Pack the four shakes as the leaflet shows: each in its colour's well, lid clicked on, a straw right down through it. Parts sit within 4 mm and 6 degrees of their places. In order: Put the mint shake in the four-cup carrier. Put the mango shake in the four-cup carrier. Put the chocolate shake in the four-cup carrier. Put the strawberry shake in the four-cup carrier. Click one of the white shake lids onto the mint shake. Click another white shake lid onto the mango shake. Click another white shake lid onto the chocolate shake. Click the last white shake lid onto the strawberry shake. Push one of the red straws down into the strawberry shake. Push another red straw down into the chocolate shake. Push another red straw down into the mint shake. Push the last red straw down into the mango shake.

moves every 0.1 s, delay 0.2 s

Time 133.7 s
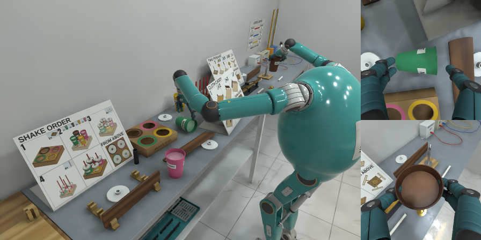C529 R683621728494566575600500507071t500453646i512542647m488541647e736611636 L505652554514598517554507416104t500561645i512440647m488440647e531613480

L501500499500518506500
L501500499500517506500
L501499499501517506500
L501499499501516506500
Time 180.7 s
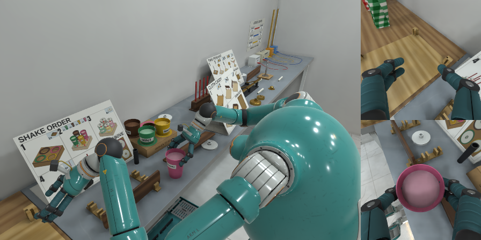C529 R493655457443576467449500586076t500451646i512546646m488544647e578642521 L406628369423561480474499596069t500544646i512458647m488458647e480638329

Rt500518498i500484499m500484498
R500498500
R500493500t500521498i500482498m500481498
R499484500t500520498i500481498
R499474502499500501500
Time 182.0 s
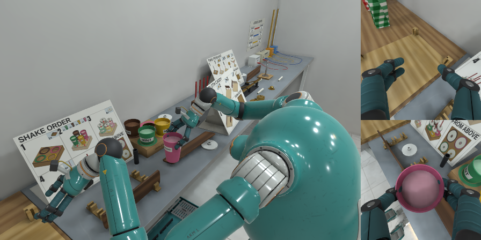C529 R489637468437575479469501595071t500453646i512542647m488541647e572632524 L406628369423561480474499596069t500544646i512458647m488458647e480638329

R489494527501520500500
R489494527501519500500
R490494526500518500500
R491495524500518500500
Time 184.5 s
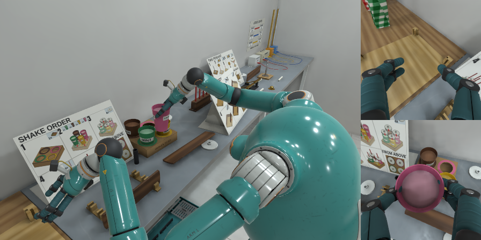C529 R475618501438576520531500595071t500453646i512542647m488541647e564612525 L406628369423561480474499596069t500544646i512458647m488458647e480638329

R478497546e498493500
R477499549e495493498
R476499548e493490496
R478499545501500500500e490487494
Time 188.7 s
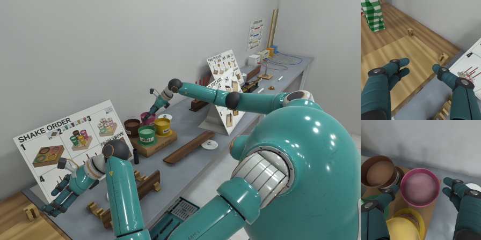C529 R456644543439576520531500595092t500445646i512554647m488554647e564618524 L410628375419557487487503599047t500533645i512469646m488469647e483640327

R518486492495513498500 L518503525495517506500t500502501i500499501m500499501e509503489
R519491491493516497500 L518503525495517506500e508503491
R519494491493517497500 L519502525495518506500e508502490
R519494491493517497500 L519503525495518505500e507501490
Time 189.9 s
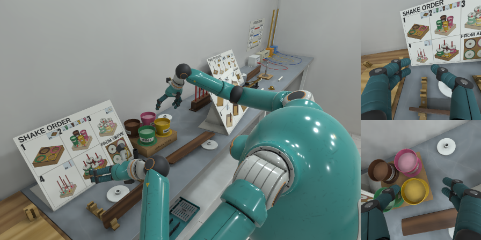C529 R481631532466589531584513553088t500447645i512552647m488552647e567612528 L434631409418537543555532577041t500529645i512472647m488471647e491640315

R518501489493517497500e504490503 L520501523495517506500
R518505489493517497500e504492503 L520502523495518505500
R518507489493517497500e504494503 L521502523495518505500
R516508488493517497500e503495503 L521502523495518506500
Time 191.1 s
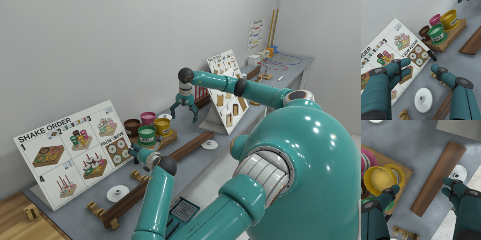C529 R503643518498599514597505476088t500447645i512552647m488552647e572605532 L462634440460537584578562510041t500529645i512472647m488471647e481625318

R508517490493517497500e505499503 L522501522495518506500
R508518490493517497500e505499503 L522502522494518505500
R508516491494516497500e506498503 L522501522494518506500
R507514493494513498500e506498503 L522502522495518506500
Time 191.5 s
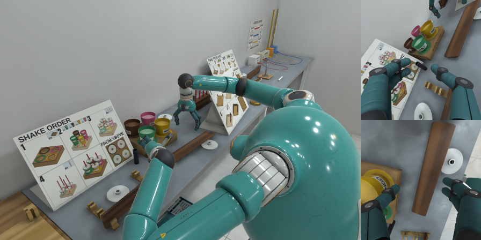C529 R506650513505600503588497452088t500447645i512552647m488552647e574605533 L472635450479541589571569485041t500529645i512472647m488471647e474619325

R505511494495510498500e505499502 L523502522495518505500
R504507496497507499500e503499501 L522502523494517505500
R502505497498504499500 L522502523494517506500
R501503499499502500500 L523502523495518506500
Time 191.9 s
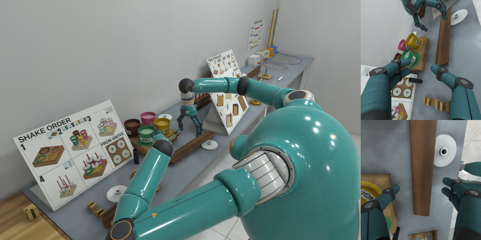C529 R509656510509599495578490438088t500447645i512552647m488552647e576604534 L482636459499548588558572462041t500529645i512472647m488471647e468614337

R501502499499502500500 L523501522495518506500
L521501522495517506500
R500501500 L521501521495516506500
L517501517495514505500
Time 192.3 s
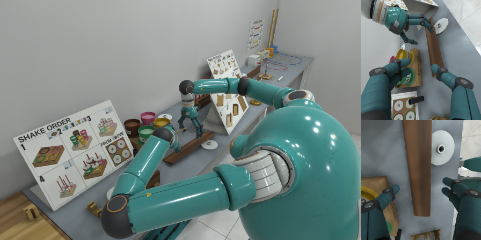C529 R510657509509599492575488435088t500447645i512552647m488552647e576605534 L492637469516555582539573443041t500529645i512472647m488471647e464611351

R500500500 L512501512497510503500
L507500507499505502500
L503500502499502501500
hold
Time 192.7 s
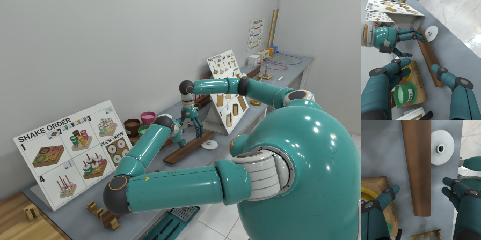C529 R510657509509599492575488435088t500447645i512552647m488552647e576605534 L498638476527561575524571434041t500529645i512472647m488471647e462610361

R500500500
hold
R500503500t500501500i500499500m500499500
R501508499t500508500i500494500m500494500
R501517498t500502500i500498500m500498500
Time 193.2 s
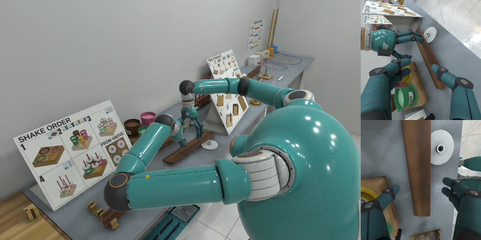C529 R510657509509599492575488435088t500447645i512552647m488552647e577605534 L499637476527562574523571433041t500529645i512472647m488471647e462610362

R501525498t500509500i500492500m500492500
R501527498501501500500t500497500i500502500m500502500
R501522498
R501516499 L500500500
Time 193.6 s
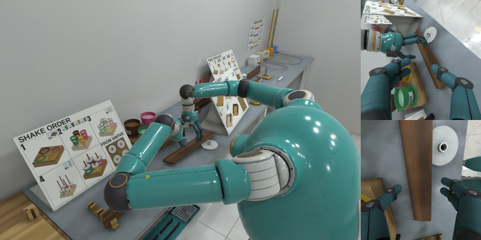C529 R510665508509599492575488435076t500453646i512547647m488546647e577609534 L499637476527561574523571433041t500529645i512472647m488471647e462610362

R500512500
R500510500
R500508500
R500505500
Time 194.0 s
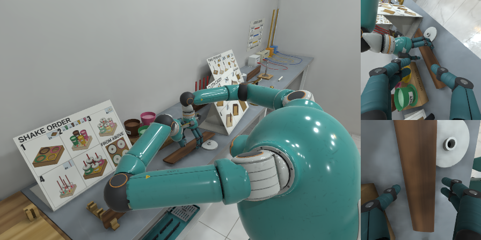C529 R510672508509599493574489434084t500449646i512550647m488550647e577612533 L499637476527561574523571433041t500529645i512472647m488471647e462610362

hold
R500501500
hold
hold
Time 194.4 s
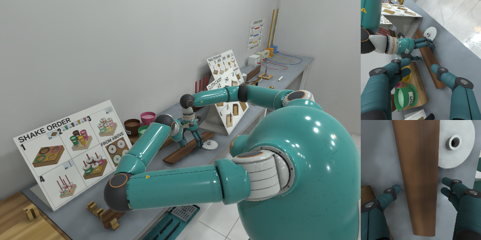C529 R510674508508599493574489434084t500449645i512550647m488550647e577613533 L499637476527561574523571433041t500529645i512472647m488471647e462610362

R500502500500499500500t500502500
R500503500499499500500t500506500i500497500m500497500
R500503499499499500500t500510500i500493500m500494500
Rt500515500i500490500m500490500
Rt500515500i500490500m500491500
Rt500513499i500492499m500492499
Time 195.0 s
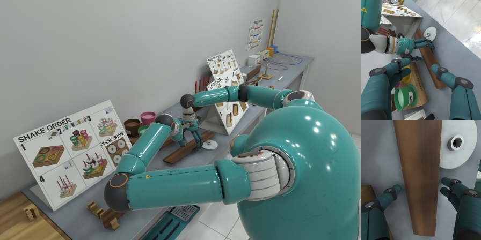C529 R510674508507600493575490435076t500453645i512546647m488546647e578613533 L499637476527561574523571433041t500529645i512472647m488471647e462610362

Rt500512499i500490499m500490499
Rt500507499i500494499m500494499
Rt500505500i500496500m500496500
hold
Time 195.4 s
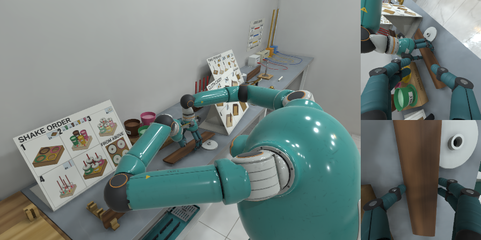C529 R510674508507600493575490435064t500460645i512541647m488541647e578613533 L499637476527561574523571433041t500529645i512472647m488471647e462610362

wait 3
R501502500499501499500
R502502500499501498500
R502501500
R502499500
R502494500
R501490499
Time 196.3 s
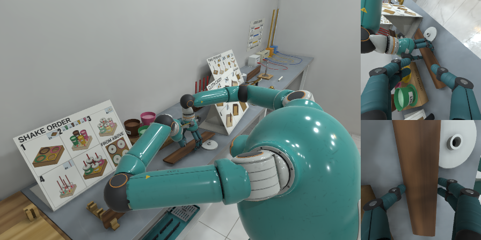C529 R510674508508599493575489435064t500460646i512541647m488541647e577613533 L499637476527561574523571433041t500529645i512472647m488471647e462610362

R501487499t500507499i500495499m500495499
R501487499t500507499i500494499m500494499
R501489500t500498500i500499500m500498500
R500494500
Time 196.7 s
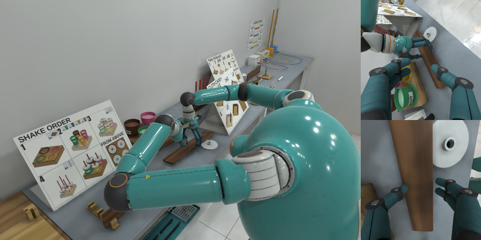C529 R511669508509599493575489435052t500467645i512536646m488536646e578611534 L499637476527561574523571433041t500529645i512472647m488471647e462610362

hold
hold
R500493500 L502503503500498500500
R500485500t500504500i500496500m500496500 L505508507500495501500
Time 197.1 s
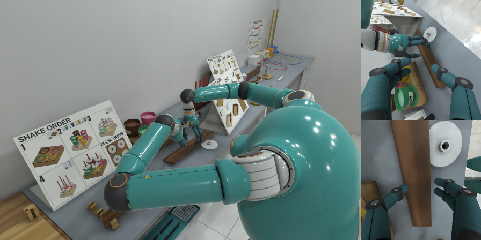C529 R511667508509599492575488435054t500464645i512535646m488535646e578610534 L499637476527561574523571433041t500529645i512472647m488471647e462610362

R502475502t500512500i500488500m500488500 L509515513500490502500
R505469504500499500500m500488500 L513520518499486503500
R511463510503497499500t500502500i500499500m500499500 L516524522499483503500
R517461516505494497500t500506499i500495499m500496499e510467506 L516525524500481503500
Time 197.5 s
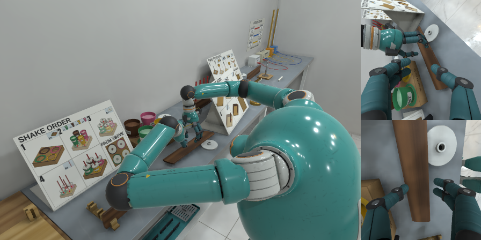C529 R512659508509599493575489435040t500471645i512529646m488528647e578605535 L501642480518562576528571435041t500529645i512472647m488471647e463615369

R521459520506492497500t500501500i500499500m500499500e515457506 L516525525501481503500
R524458522506492497500t500506499i500495499m500494499e519457504 L516525525501481503500
R525458522506492496500t500501501i500498501m500498501e521457502 L516525523500482503500
R525459522506491496500t500503500i500498500m500498500e521457499 L515524522499483503500
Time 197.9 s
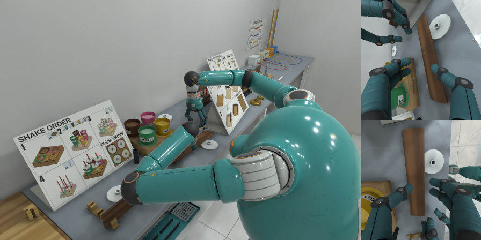C529 R519642516512599501580491441031t500476645i512525646m488524646e585589537 L507653491495563578542572445041t500529645i512472647m488471647e471629386

R525459523506491496500t500507498i500494499m500495499e522459497 L512519517499486503500
R525457525506492497500t500499500i500499500m500501500e524461495 L509512512500490502500
R525462527506492496500m500501501e524469495 L505509507500494501500
R523464529507492496500e524470493 L503505505500496501500
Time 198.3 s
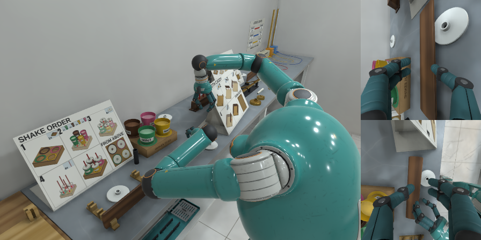C529 R530624526516598513587492451022t500481644i512521646m488520646e595571536 L513662499475562574550574455041t500529645i512472647m488471647e481638400

R522466533507492497500e522473492 L502504503
R522468537506492497500e522478493 L501503502500499501500
R521471540506491497500e520484495 L501501501500499500500
R520477542507491496500e516493497
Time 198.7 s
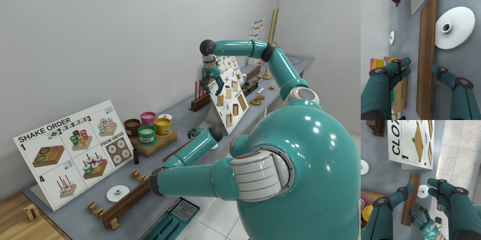C529 R540608540518595524592492461028t500477645i512522646m488522647e605560533 L514664501471562573552574457041t500529645i512472647m488471647e484639402

R518477545508492497500 L499499501
R517483547507492496500
R515485548507491497500
R514489550507491497500
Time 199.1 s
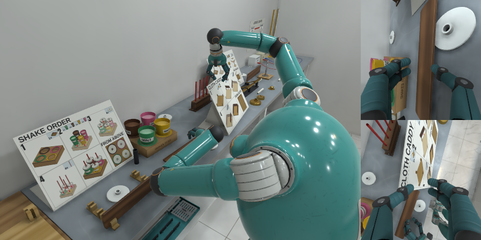C529 R548598559519592535596491472028t500477645i512522646m488522647e611558533 L514664501471562572552574458041t500529645i512472647m488471647e484639403

R513492551507492497500
R511494551507492496500
R510495549507492497500
R509495544507492497500e501501500
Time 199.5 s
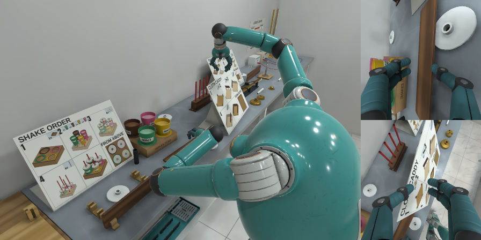C529 R554593581518587546598489484028t500477645i512522646m488522647e613560534 L514664501470562572552574458041t500529645i512472647m488471647e484639403

R507496533505494498500
R504497520503496499500 L501500500
R501500509
hold
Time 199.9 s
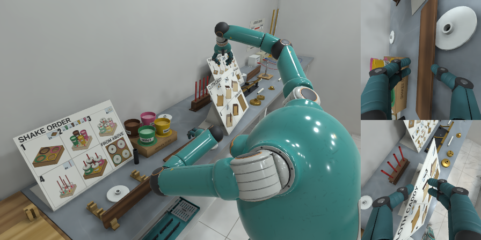C529 R558591598516583554599486492028t500477645i512522646m488522647e613561534 L514664501470562572552574458041t500529645i512472647m488471647e484639403

hold
hold
hold
L499502500500500501500
L499505501
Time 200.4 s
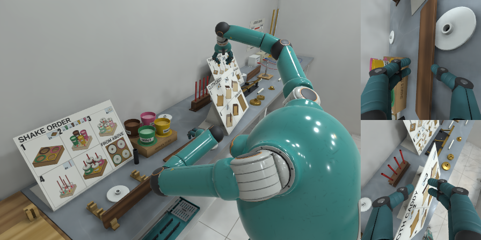C529 R558591599516582555599486493028t500477645i512522646m488522647e613561534 L514664501471562572552574458041t500529645i512472647m488471647e484639403

L499506501
L499505501
L499505500
L499505500
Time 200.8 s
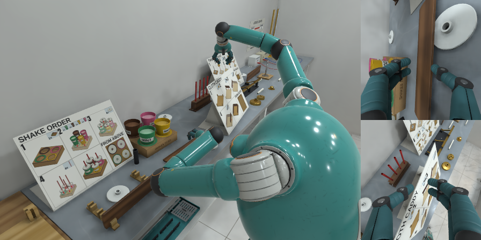C529 R558591599516582555599486493028t500477645i512522646m488522647e613561534 L514666502470562572552574458041t500529645i512472647m488471647e484640402

L499505501
L499505501
L500505501
L500505500
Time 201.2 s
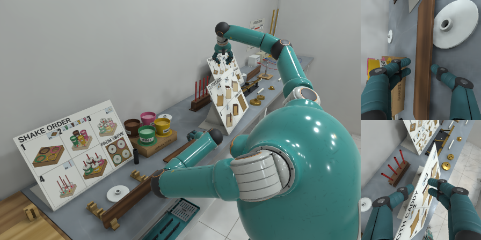C529 R558591599516582555599486493028t500477645i512522646m488522647e613561534 L513668502470562572552575458041t500529645i512472647m488471647e485641402

L499506500
L499505501
L500500500
Lt500502501
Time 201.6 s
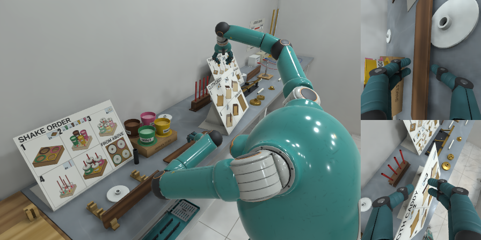C529 R558591599516582555599486493028t500477645i512522646m488522647e613561534 L513671502470562573552574458040t500529645i512472647m488471647e485642401

Lt500503501
Lt500502501
hold
hold
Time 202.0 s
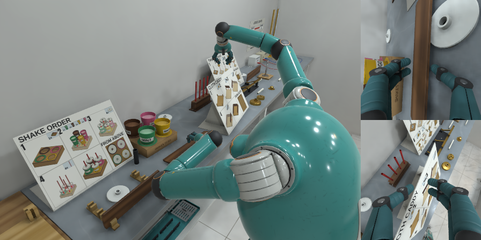C529 R558591599516582555599486493028t500477645i512522646m488522647e613561534 L513670502470562572552574458041t500529645i512472647m488471647e485642401

L500500500501500500500t500502501
L500500500503500502500
L500501500504500505500t500502500
L501501499505500506500t500502500
L501501499505500506500
L500501500
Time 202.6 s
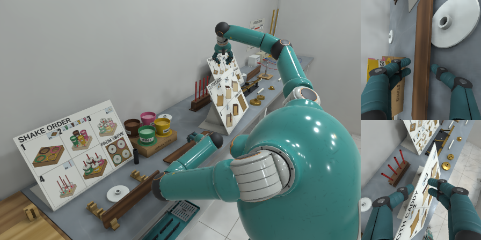C529 R558591599516582555599486493028t500477645i512522646m488522647e613561534 L513670502467557575548579461041t500529646i512472647m488471647e486644400

L499501501501500501500t500503500
L498501502
L497501502
L497499502t500503501
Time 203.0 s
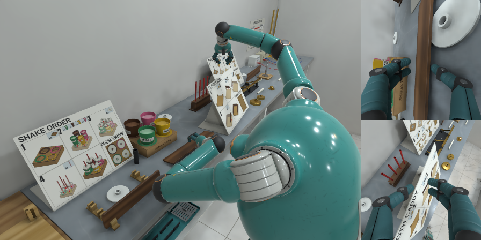C529 R558591599516582555599486493028t500477645i512522646m488522647e613561534 L513670502465553577545582464041t500529645i512472647m488471647e486644400

L497498502
L498497502t500503501
L498495502
L498494502t500501500
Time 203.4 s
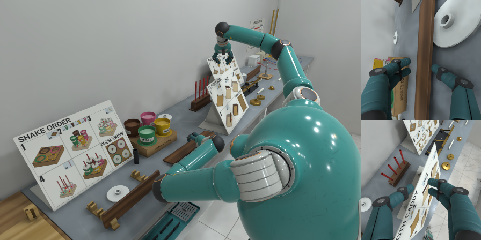C529 R557591599516582555599486493028t500477645i512522646m488522647e613561534 L512670503465553577545582464043t500531646i512472647m488471647e486644400

L498493502t500499500
L498493502t500498499
L497492502
L496492503t500498500
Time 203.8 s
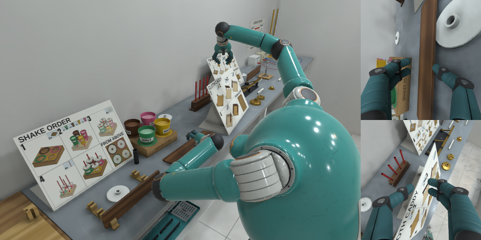C529 R558591599516582555599486493028t500477645i512522646m488522647e613561534 L512667503465553577545582464044t500533646i512472647m488471647e485643401

L496493503t500499500e496492502
L496494503
L496494504
L496494504
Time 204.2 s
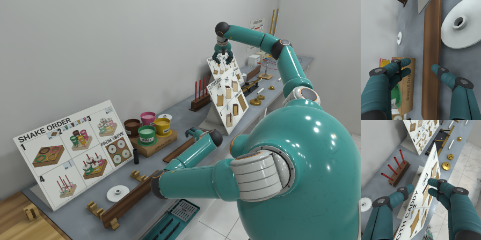C529 R558591599516582555599486493028t500477645i512522646m488522647e613560534 L510664505465553577545582464042t500531646i512472647m488471647e484640402

L496494504
L495495503
L496496503
L497497502
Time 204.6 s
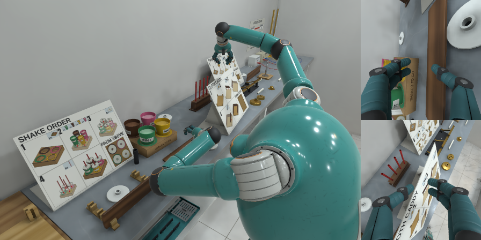C529 R558591599516582555599486493028t500477645i512522646m488522647e613561534 L508661506465553577545582464042t500530645i512472647m488471647e483638402

L499498502
hold
hold
L500500500
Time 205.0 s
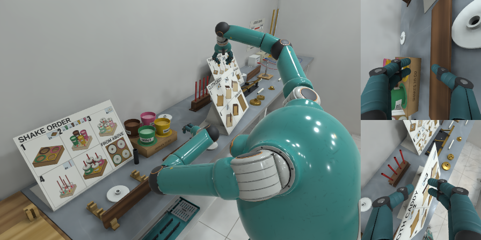C529 R557591599516582555599486493028t500477645i512522646m488522647e613561534 L507660507465553577545582464042t500530645i512472647m488471647e483637403

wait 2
R497500497500498500500
R494500493500496501500
R488500486500492502500
R483500479501488502500
R479500474501484502500
